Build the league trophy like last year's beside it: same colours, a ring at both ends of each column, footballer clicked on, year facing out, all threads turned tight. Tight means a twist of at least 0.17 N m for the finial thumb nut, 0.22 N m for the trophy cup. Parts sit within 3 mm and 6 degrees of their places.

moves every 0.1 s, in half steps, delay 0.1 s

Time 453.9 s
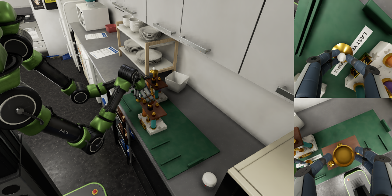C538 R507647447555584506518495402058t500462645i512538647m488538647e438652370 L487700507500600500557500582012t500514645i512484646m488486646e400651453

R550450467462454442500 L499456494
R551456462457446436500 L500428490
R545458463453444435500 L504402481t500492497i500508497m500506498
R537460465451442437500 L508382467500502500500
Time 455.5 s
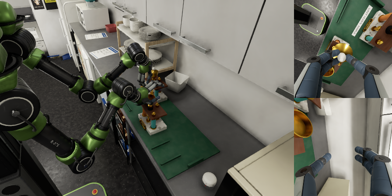C538 R515634429573520566507403522059t500462646i512538647m488538647e427661350 L501643464501600500563500578012t500514645i512484646m488486646e422639439

R453550452435434464500 L529480396500506500500
R451558444434434469500 L520502426
R450562438433434470500 L510514458
R450566431432434472500
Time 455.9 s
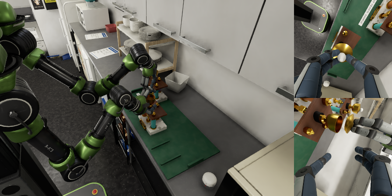C538 R507642421550535579475419552059t500462646i512538647m488538647e422662343 L506640448501600500565500576012t500514645i512484646m488486646e425637433

R449570423431434474500 L498506496498500499500
R450572414430434478500
R454570405430436481500
R459568398431436484500
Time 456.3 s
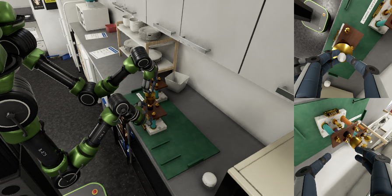C538 R498656406525564573438452563059t500462646i512538647m488538647e416663337 L506642447501600499565500576012t500514645i512484646m488486646e424637432

R461564392431436484500
R463560389431436486500
R468554385430438488500
R472550383428438491500
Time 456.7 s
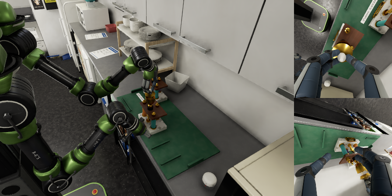C538 R493666390510584553417478551059t500462646i512538647m488538647e409663333 L506642447501600499565500576012t500514645i512484646m488486646e424637432

R478542382429440494500 L497498500
R484534384430440495500
R488526399439448496500
R492518424452460498500
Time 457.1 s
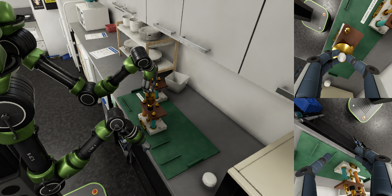C538 R489674367501599514402498521059t500462646i512538647m488538647e405663331 L506642447501600499565500576012t500514645i512484646m488486646e424637432

R496512453468474500500
R496506478
hold
hold
